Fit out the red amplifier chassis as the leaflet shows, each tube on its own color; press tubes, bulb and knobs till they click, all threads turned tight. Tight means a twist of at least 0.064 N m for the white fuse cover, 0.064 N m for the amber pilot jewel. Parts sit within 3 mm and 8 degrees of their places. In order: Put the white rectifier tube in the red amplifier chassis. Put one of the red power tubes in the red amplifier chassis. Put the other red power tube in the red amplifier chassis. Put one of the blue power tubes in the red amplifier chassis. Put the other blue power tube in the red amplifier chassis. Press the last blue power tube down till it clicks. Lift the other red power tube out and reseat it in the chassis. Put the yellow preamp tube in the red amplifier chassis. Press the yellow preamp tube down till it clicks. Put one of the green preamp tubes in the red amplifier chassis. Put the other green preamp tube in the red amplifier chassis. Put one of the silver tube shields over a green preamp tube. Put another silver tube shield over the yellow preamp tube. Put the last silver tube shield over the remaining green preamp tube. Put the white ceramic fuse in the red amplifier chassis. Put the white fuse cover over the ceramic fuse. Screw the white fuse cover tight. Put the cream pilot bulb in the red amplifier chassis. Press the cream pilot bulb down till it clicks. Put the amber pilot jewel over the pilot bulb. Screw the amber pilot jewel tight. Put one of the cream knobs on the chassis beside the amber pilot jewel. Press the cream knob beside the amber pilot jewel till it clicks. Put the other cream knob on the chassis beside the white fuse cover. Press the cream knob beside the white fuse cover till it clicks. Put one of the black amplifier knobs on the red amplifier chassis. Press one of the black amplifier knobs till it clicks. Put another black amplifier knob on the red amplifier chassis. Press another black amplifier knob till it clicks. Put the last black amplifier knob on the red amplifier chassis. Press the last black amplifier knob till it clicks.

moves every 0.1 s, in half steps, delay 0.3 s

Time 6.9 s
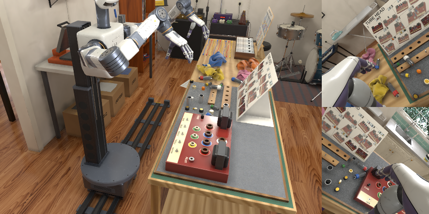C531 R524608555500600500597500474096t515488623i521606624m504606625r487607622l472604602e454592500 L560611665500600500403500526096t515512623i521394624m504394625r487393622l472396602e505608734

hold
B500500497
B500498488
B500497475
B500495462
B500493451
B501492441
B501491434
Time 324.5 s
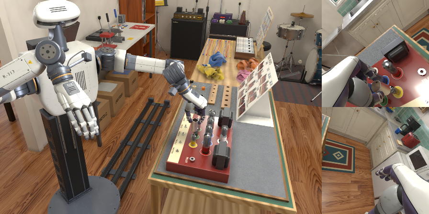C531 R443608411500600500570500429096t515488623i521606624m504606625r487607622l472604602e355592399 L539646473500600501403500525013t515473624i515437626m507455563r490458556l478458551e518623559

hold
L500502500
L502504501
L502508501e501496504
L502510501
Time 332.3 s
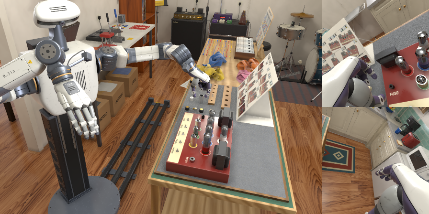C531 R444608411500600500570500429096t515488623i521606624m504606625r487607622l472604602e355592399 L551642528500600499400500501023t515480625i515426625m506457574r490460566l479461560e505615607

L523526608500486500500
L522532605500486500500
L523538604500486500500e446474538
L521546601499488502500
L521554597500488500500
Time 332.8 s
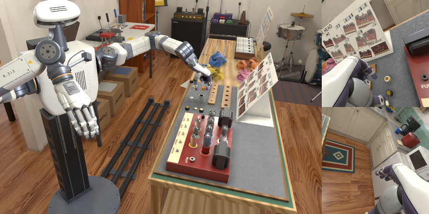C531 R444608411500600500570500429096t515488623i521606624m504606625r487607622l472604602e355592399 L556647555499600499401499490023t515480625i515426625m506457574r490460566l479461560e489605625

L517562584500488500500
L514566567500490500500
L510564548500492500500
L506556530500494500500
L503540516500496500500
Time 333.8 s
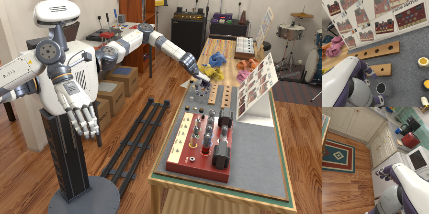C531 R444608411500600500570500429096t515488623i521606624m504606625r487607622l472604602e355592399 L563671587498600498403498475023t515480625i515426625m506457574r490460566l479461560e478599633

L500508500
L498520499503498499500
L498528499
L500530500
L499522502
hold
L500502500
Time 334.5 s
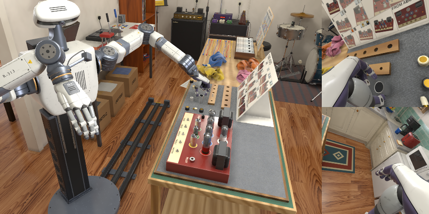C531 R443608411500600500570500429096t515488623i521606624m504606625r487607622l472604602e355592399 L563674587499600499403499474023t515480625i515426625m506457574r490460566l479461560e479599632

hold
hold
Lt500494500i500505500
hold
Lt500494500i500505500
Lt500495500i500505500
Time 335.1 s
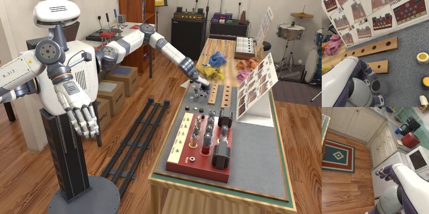C531 R443608411500600500570500429096t515488623i521606624m504606625r487607622l472604602e355592399 L563677587499600499404499474023t515480625i515426625m506457574r490460566l479461560e479599632

Lt500495500i500505500
Lt500498500i500506500
Lt500496499i500504499
Lt501491497i501508497m500500498r500500498l500500498
L500496500t501487496i502511496m500500497r500500497l501500497
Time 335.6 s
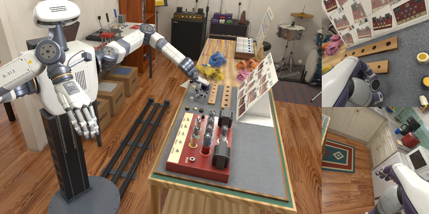C531 R443608411500600500570500429096t515488623i521606624m504606625r487607622l472604602e355592399 L563677587499600499404499474012t515472625i515433626m506457574r490460566l479461560e479599632

L499476497m500500497r500500497
L499452491500502500500m500500497r500500497l501499497
L494430475500506500500m500500497r500500497e489502507
L490418456500510500500m500500497r500500497l500500498
L487420434500512500500m500500497r500500497l500500498
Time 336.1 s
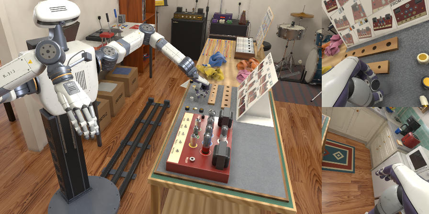C531 R444608411500600500570500429096t515488623i521606624m504606625r487607622l472604602e355592399 L563676587499600499403499474010t515471624i515434625m506457571r490460563l479461557e479599632

L485430418500512500500
L482442407500514500500m500500497r500499498l500499498
L482452402500514500500
L481460398500516500500
L479466397500514500500m500499498r499499499l500499499
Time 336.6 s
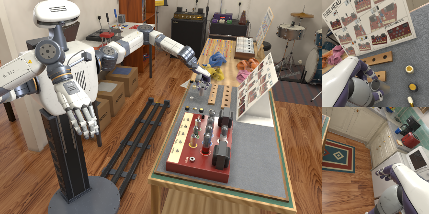C531 R443608411500600500570500429096t515488623i521606624m504606625r487607622l472604602e355592399 L560657574500600499402499481010t515471624i516434625m507457567r490460559l479460553e480600632

L478472395500514500500
L479476393500514500500
L479482391500516500500m500499499r500499499
L479484393500516500500
L478488390500514500500
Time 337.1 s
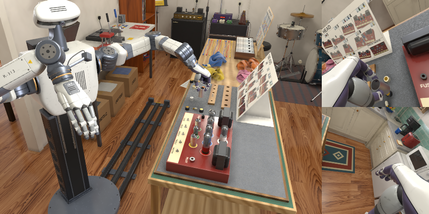C531 R444608411500600500570500429096t515488623i521606624m504606625r487607622l472604602e355592399 L555647549500600499400500494011t515471624i516434625m507456563r490458557l478459552e493607622

L478490390500514500500e556530409
L478496390502516501500e549520411
L479496391500516500500e542520405
L478502390500516500500e536520405
L479506393500516500500
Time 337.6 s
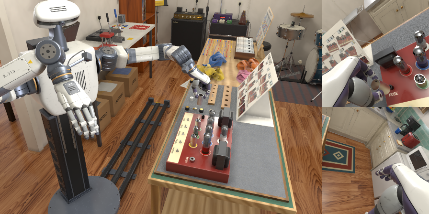C531 R444608411500600500570500429096t515488623i521606624m504606625r487607622l472604602e355592399 L550643522500600500400500507011t515471624i515434625m507455562r490458556l478458551e508617602

L480510402500516500500
L483514417500514500500
L488524445498510499500
L494528470498506499500
L499520491
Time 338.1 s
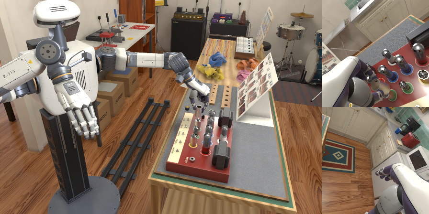C531 R444608411500600500570500429096t515488623i521606624m504606625r487607622l472604602e355592399 L544644494500600500402499521011t515471624i515434625m507455562r490458556l478458551e516621579

L500508500500502500500
hold
hold
hold
L498500499499500497500
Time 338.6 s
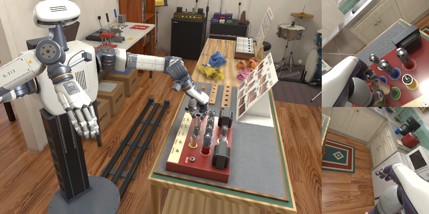C531 R444608411500600500570500429096t515488623i521606624m504606625r487607622l472604602e355592399 L543648487500600500403500526011t515471624i515434625m507455562r490458556l478458551e517624574

L496504501498500495500
L495506502498500493500
L497506501
L500506500
L500508500
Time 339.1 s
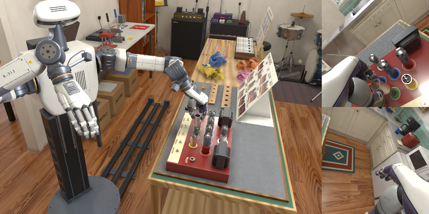C531 R444608411500600500570500429096t515488623i521606624m504606625r487607622l472604602e355592399 L542649487502600499404502526011t515471624i515434625m507455562r490458556l478458551e517624574

L500512500
L500512500
L500512500
L500512500
L500512500
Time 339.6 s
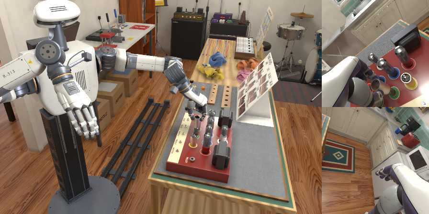C531 R444608411500600500570500429096t515488623i521606624m504606625r487607622l472604602e355592399 L542651487503600499404503526011t515471624i515434625m507455562r490458556l478458551e517625575

L500512500
L500512500
L500512500
L500512500
L500512500
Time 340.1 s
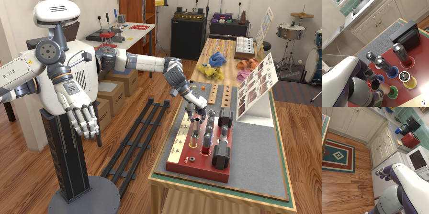C531 R444608411500600500570500429096t515488623i521606624m504606625r487607622l472604602e355592399 L542654487503600499404503526011t515471624i515434625m507455562r490458556l478458551e516626575

L500512500
L500512500
L500512500
L500512500
L500512500
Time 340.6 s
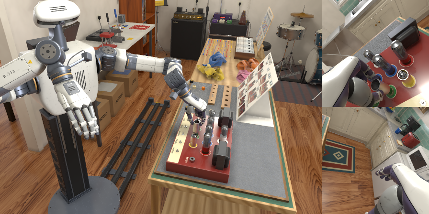C531 R444608411500600500570500429096t515488623i521606624m504606625r487607622l472604602e355592399 L542657487503600499404503526011t515471624i515434625m507455562r490458556l478458551e516627576

L500512500
L499512502
L499512502
L500512500
L501512498
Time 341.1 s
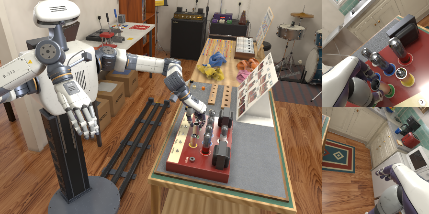C531 R444608411500600500570500429096t515488623i521606624m504606625r487607622l472604602e355592399 L542660487503600499404503526011t515471624i515434625m507455562r490458556l478458551e516629576

L499512497
L498512499
L499512502
L499512502e501496504
L500510500
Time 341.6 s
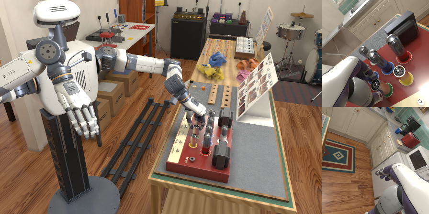C531 R444608411500600500570500429096t515488623i521606624m504606625r487607622l472604602e355592399 L542664487503600499404503526011t515471624i515434625m507455562r490458556l478458551e515630577

hold
hold
hold
hold
L500506500
hold
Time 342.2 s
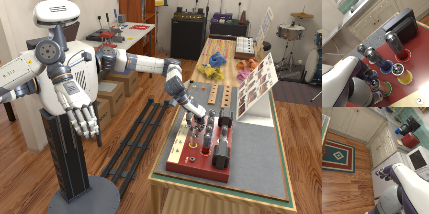C531 R443608411500600500570500429096t515488623i521606624m504606625r487607622l472604602e355592399 L542665487503600499404503526011t515470624i515434625m507455562r490458556l478458551e516629577

L500506500
L500500500
hold
hold
hold
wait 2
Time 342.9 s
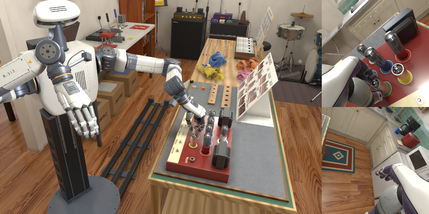C531 R443608411500600500570500429096t515488623i521606624m504606625r487607622l472604602e355592399 L542665487503600499404503526011t515470624i515434625m507455562r490458556l478458551e516630577

Lt501494499i501506499
Lt500499500i500501500
Lt500502500i500498500
Lt500504500i500496500
hold
Lt500504500m500500501r500500501
Lt500503500m500501505r500501504l500502504
Lm500501506l500501503
Lm500500506r500501507l501502504
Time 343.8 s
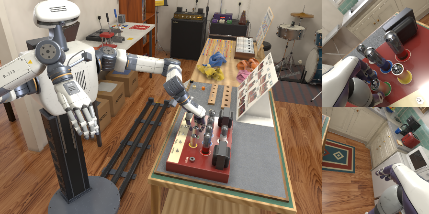C531 R444608411500600500570500429096t515488623i521606624m504606625r487607622l472604602e355592399 L542665487503600499404503526018t515475624i515429625m507455562r490458556l478458551e516630577

Lt500501500m500500506r500501505l501502503
Lm500501505r500501504l501501503
Lm500500502r500500502
L500488500m500500502l500500501
L500464500r500500501l500500501
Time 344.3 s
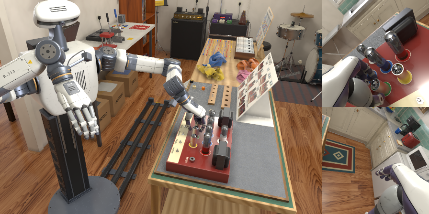C531 R444608411500600500570500429096t515488623i521606624m504606625r487607622l472604602e355592399 L542665487503600499404503526020t515477624i515429625m507456571r490460564l479462557e516630577

L502436501500498500500l500500501
L502414505
L510416525500494500500
L522444563501486503500
L534472595501480503500
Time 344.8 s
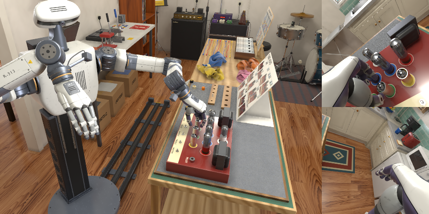C531 R444608411500600500570500429096t515488623i521606624m504606625r487607622l472604602e355592399 L542657487503600499403503525020t515477624i515429625m507456574r490460566l479461559e516628576

L540488610499478502500
L540494610499480502500
L538498607499482502500
L537500604500484500500
L538504607502484501500
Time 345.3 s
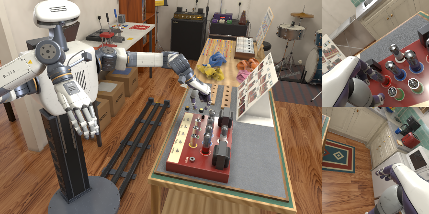C531 R444608411500600500570500429096t515488623i521606624m504606625r487607622l472604602e355592399 L549646506502600499401502512020t515477624i515429625m507456574r490460566l479461559e514622587

L540506610501484503500
L538506607499482502500
L539508605500482500500
L538512607500484500500
L538516607500484500500
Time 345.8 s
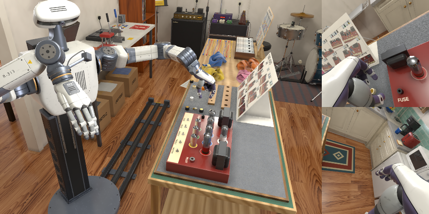C531 R444608411500600500570500429096t515488623i521606624m504606625r487607622l472604602e355592399 L560647536501600499400501496020t515477624i515429625m507456574r490460566l479461559e502614611

L538516607499484502500
L538520607499482502500e465480534
L538524607500482500500
L537528604500484500500
L536534602502484501500
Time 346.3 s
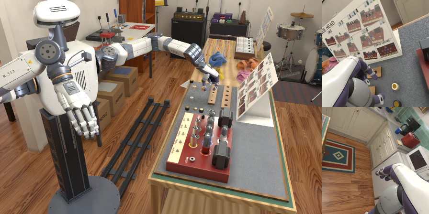C531 R443608411500600500570500429096t515488623i521606624m504606625r487607622l472604602e355592399 L569651563500600499402499481020t515477624i515429625m507456574r490460566l479461559e492606623

L537540600502482501500
L536548596500482500500
L532554588500484500500
L525560573500486500500
L519560554500488500500
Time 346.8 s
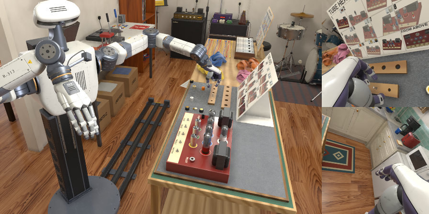C531 R443608411500600500570500429096t515488623i521606624m504606625r487607622l472604602e355592399 L578659586499600499405499468020t515477624i515429625m507456574r490460566l479461559e487604627

L511556534500490500500
L506540519
L504520508
hold
hold
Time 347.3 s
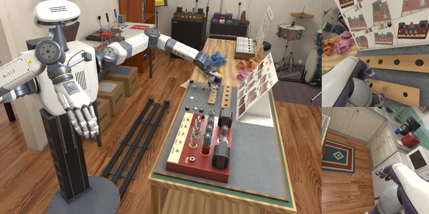C531 R444608411500600500570500429096t515488623i521606624m504606625r487607622l472604602e355592399 L583673601498600499409498458020t515477624i515429625m507456574r490460566l479461559e488604626

hold
Lt500495500i499504500
hold
Li500505500
Lt500496500i500505500
Lt500499500i500503500
